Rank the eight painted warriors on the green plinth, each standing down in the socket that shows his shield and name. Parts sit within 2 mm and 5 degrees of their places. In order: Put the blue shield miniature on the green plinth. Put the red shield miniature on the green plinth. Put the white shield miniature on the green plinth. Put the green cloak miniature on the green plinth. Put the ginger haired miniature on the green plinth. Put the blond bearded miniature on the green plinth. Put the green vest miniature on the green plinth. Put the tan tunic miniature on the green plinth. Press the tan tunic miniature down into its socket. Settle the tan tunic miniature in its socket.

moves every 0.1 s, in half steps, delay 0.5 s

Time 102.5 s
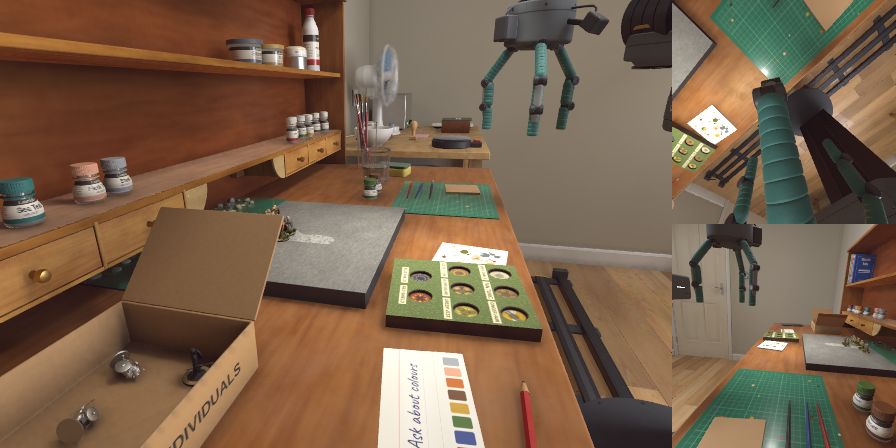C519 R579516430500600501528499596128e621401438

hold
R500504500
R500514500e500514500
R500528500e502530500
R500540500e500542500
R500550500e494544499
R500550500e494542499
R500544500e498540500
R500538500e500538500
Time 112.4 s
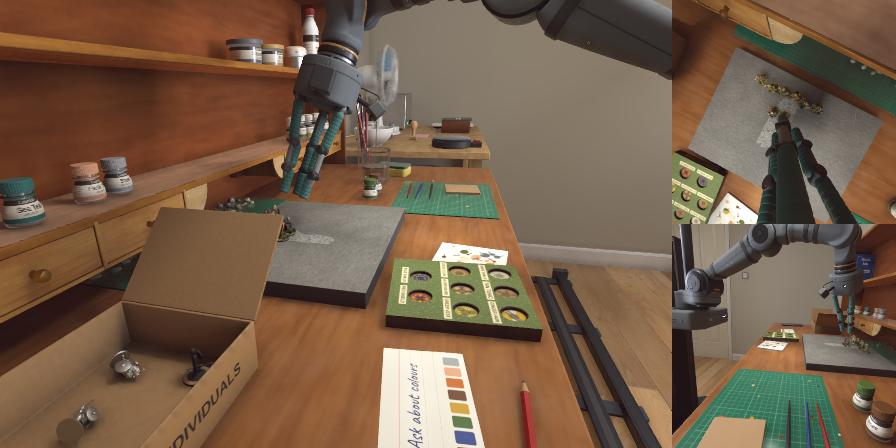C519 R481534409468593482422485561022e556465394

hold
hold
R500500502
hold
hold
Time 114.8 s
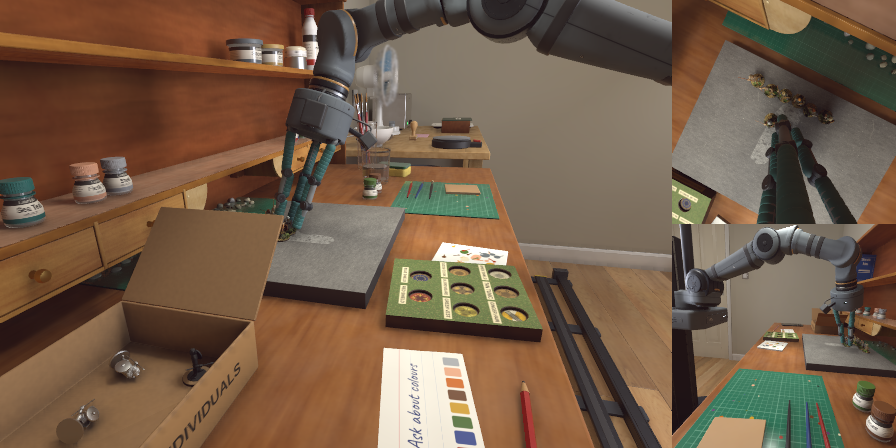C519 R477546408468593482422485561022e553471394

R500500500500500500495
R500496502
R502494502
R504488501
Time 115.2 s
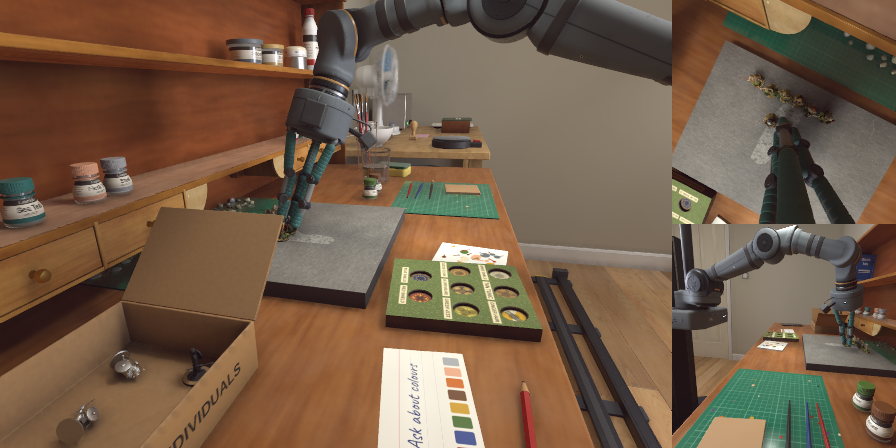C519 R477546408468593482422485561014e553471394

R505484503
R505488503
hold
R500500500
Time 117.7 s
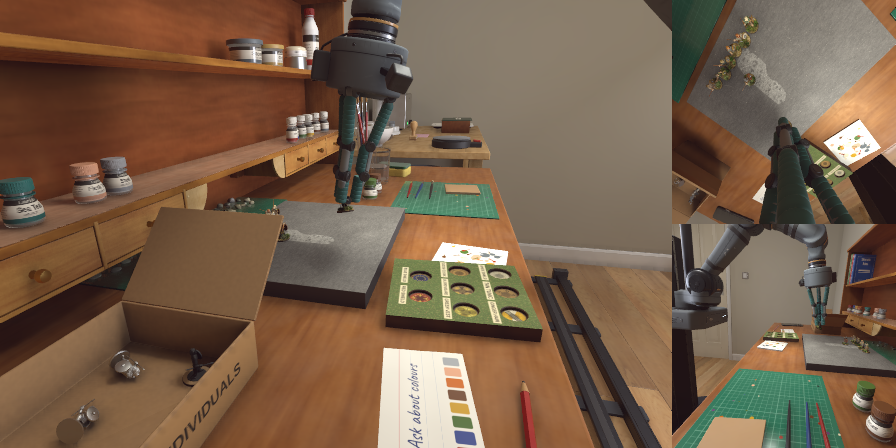C519 R501532391484599501548507588013e568445376

R532500466506580499500
R533500468506578501500
R533500468509578502500
R536504463511578504500
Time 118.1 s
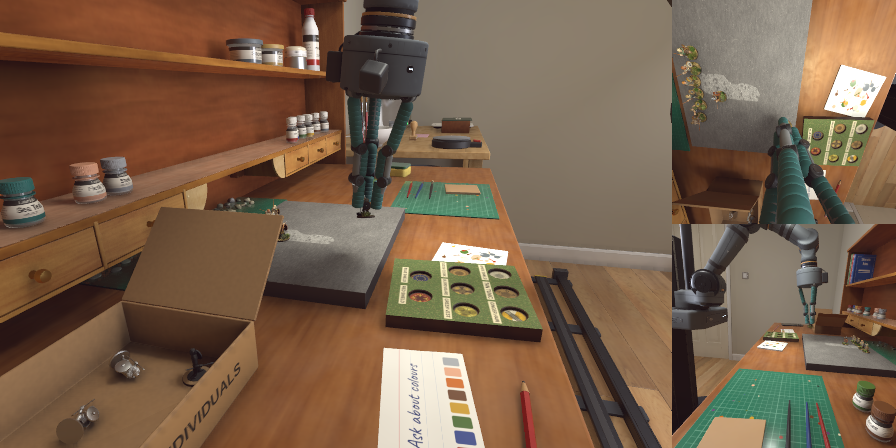C519 R508532384490599510589504546013e570441368

R539512458511572506500
R534534463509550504500
R525556473504526501500
R512556488500510500500
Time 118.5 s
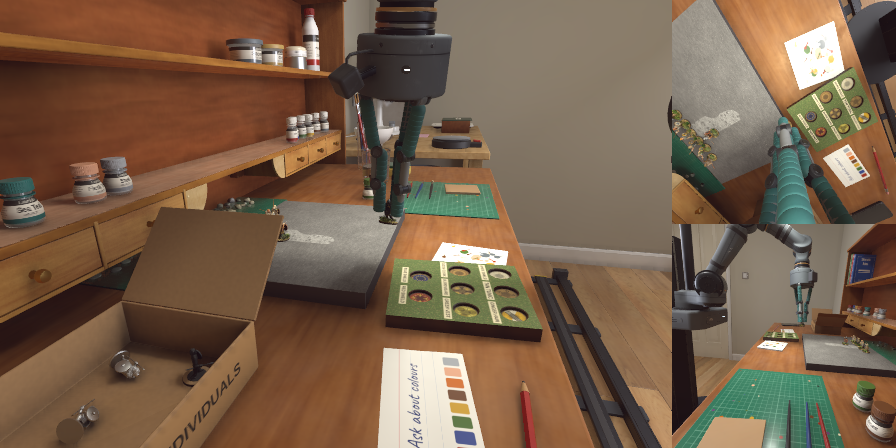C519 R516532375499598519598505480013e572438360

R503540495
R502522500
R500508500
R500502500
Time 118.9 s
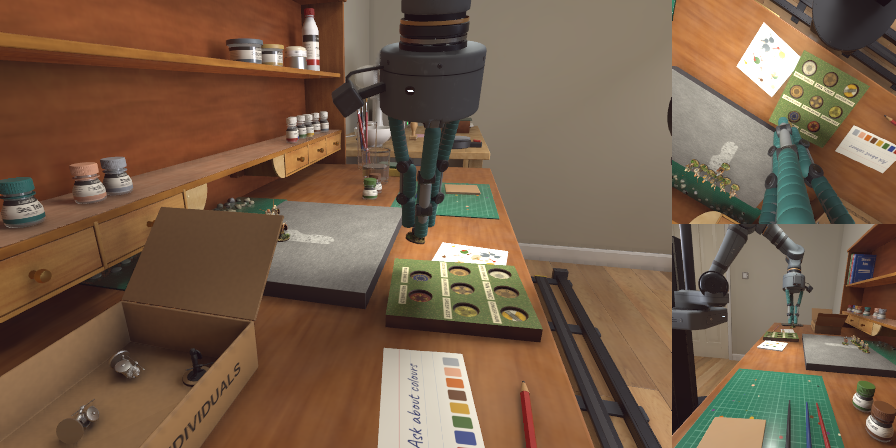C519 R523537368503597525584511446013e572437355

hold
hold
hold
hold
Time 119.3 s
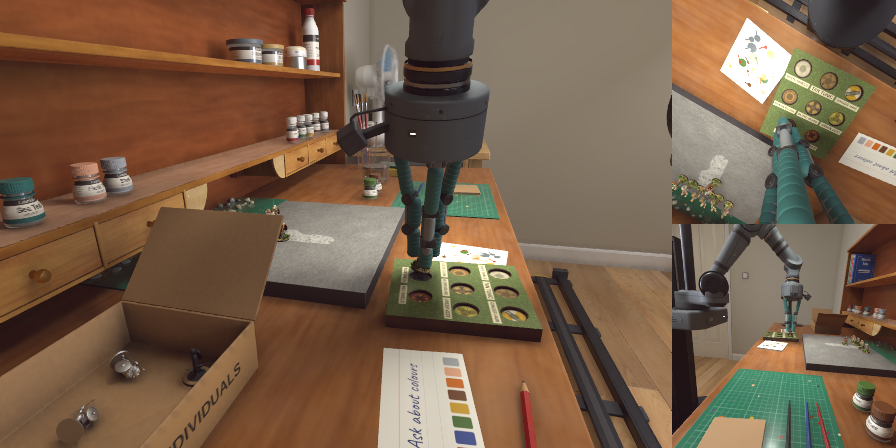C519 R524545367504597525582511444013e569439354

R499500494509502502500
R498502488517504503500
R498504490
R499506496
R502506502500500500500
R502506502
R502504500500500498500
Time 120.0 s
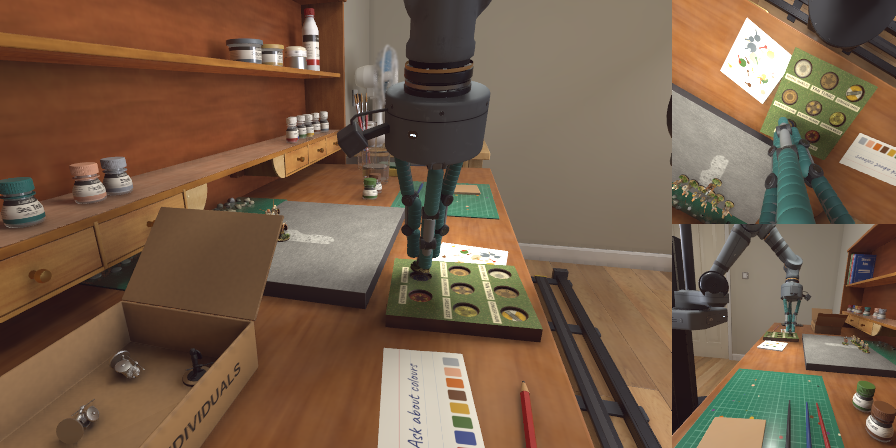C519 R524545367503596527582513444013e569439353

R504502499499502494500
R500502500497502486500
R496504501496502478500
R494506501495502474500
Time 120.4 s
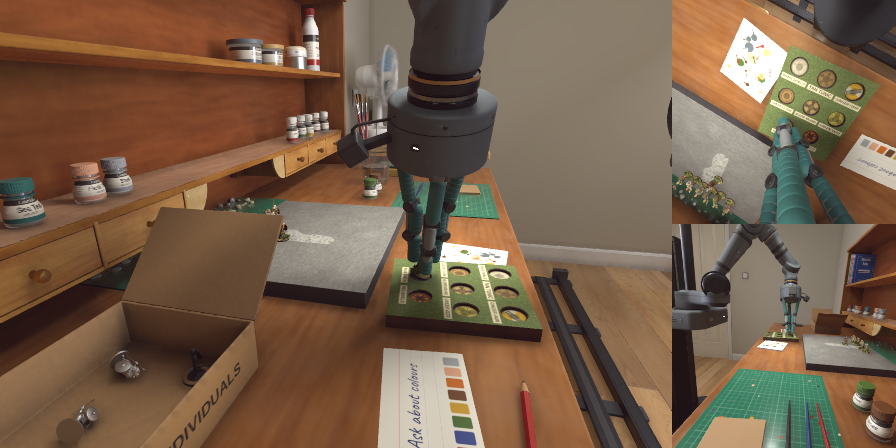C519 R523546365503595532581516444013e567440350

R492506501496500476500
R496504501497500486500
R498502500499500496500
hold
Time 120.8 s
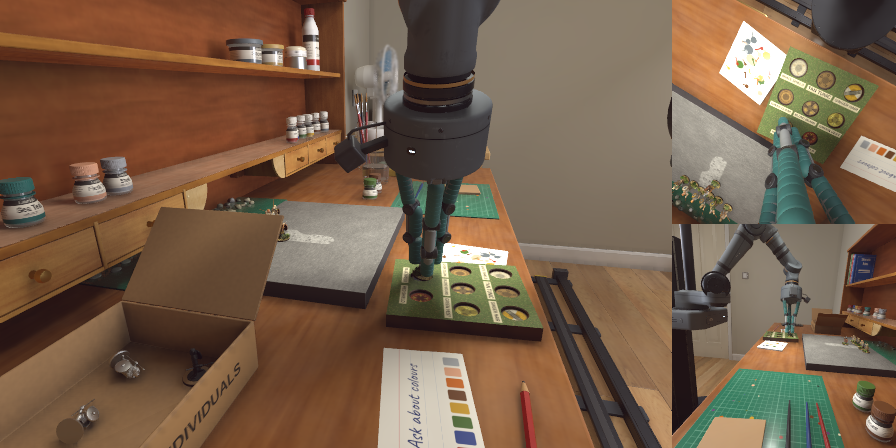C519 R524547365508595531582512443013e565441350

hold
R500500500500500500511
hold
hold
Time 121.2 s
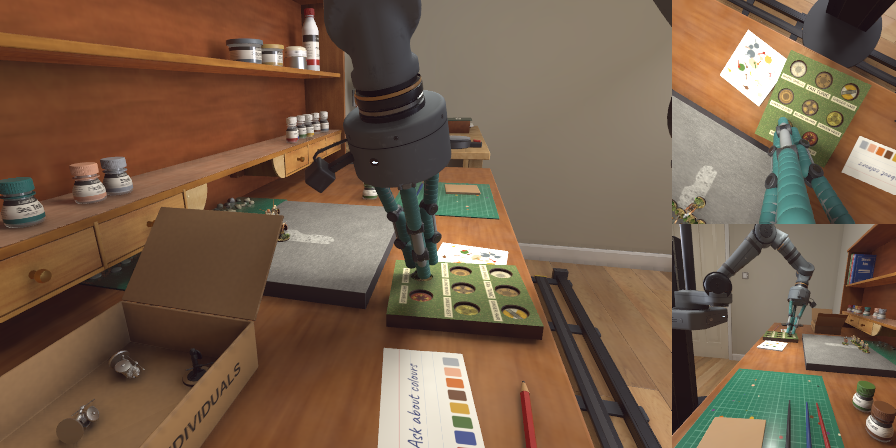C519 R523548366524593528581496442013e554447350

hold
hold
hold
R497490496
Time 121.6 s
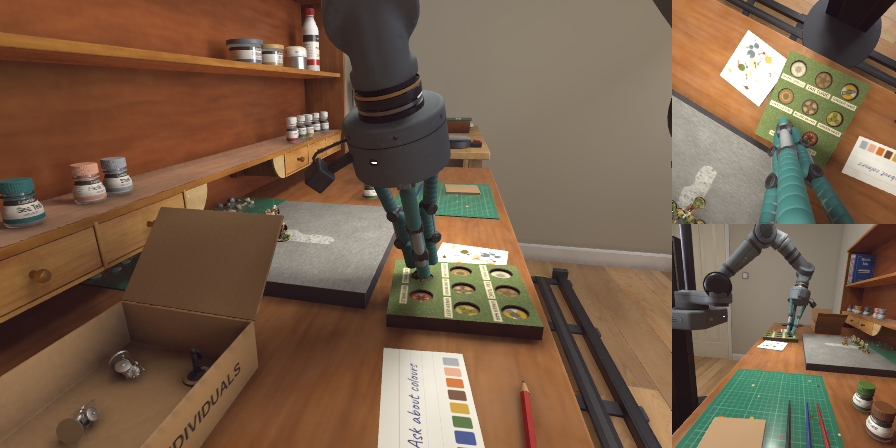C519 R523547366524593528582496442014e554447349

R494476491
R489456486
R481442485498496500500
R469444498494478499500
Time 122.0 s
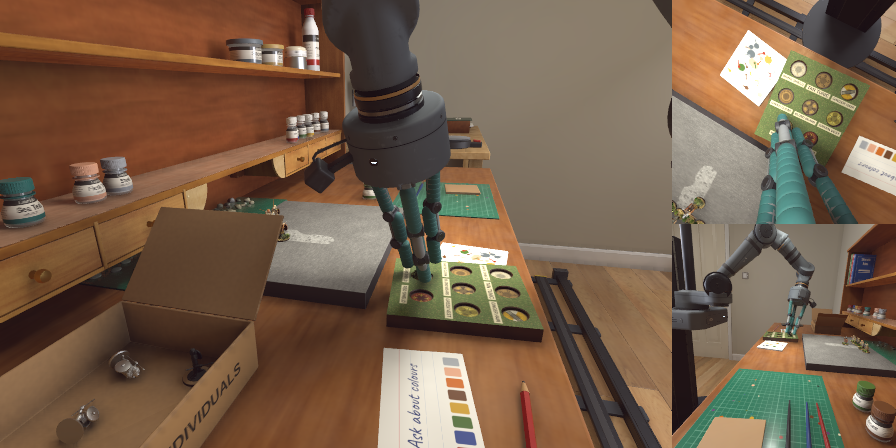C519 R523547366524593528582496442024e554447349

R462458515487458496500
R462478527483444495500
R465494533479434496500
R468500534479428498500
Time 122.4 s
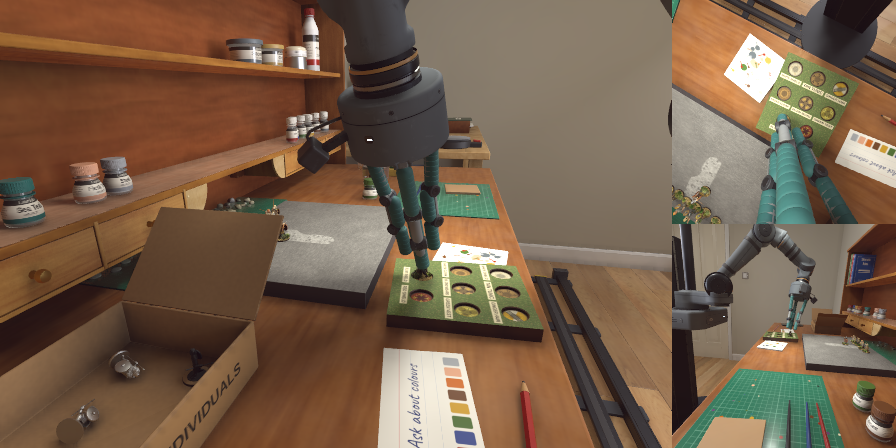C519 R521540364524593528582496443024e555446348

R468502534482428501500
R467500532486428503500
R469500532488428502500
R469500530488428502500
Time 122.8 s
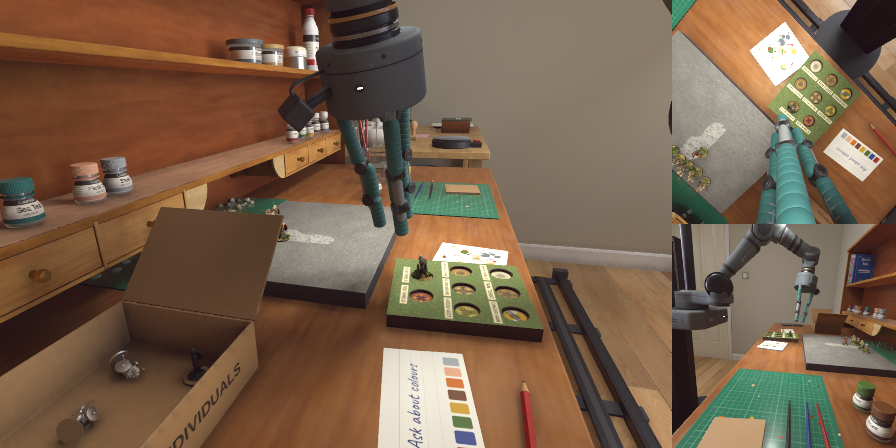C519 R513533367518595525596489474024e556445350

R469500532491426504500
R468500534493426505500
R469500532493428505500
R469502532495426507500
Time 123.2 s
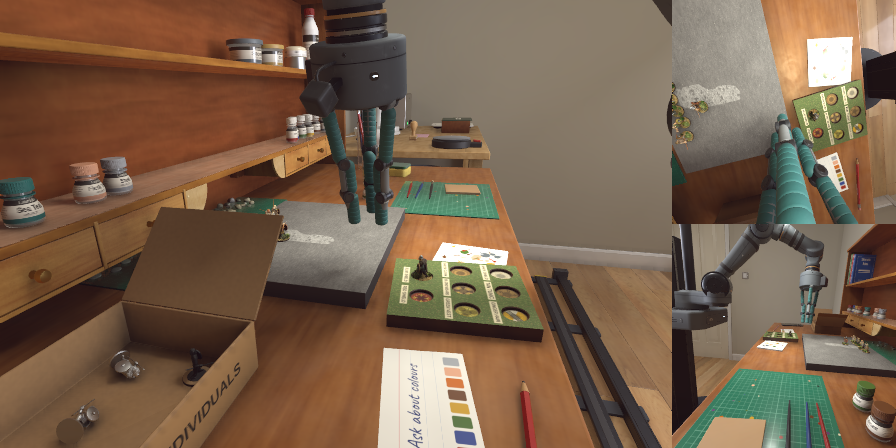C519 R506533374507598519595488530024e558445356

R469502532499426508500
R469500532502426510500
R469500530502426512500
R467500532504428511500
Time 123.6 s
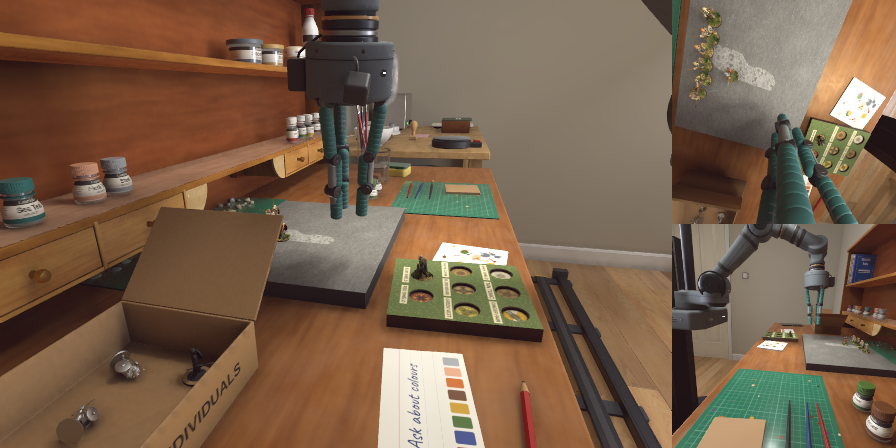C519 R499533381496599513564493576024e559446363

R466498535506430513500
R461500542506440511500
R458500548506454509500
R463502539503474508500
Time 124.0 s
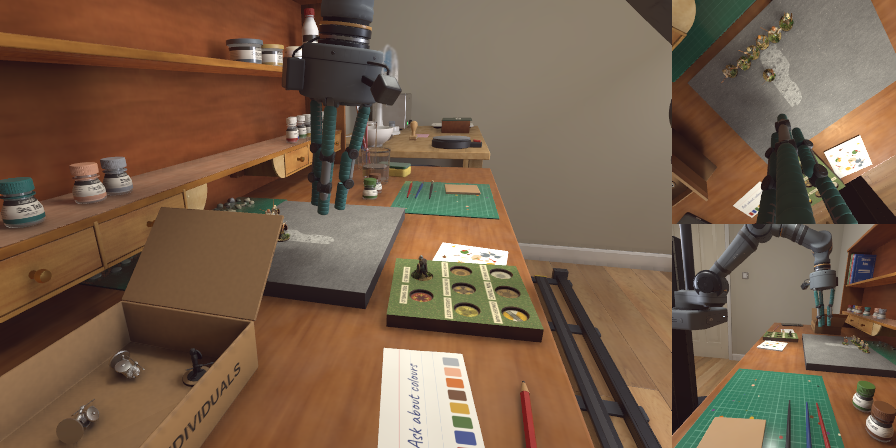C519 R492533388485599507513495599024e559448370

R475500527
R488498512
hold
R498500502
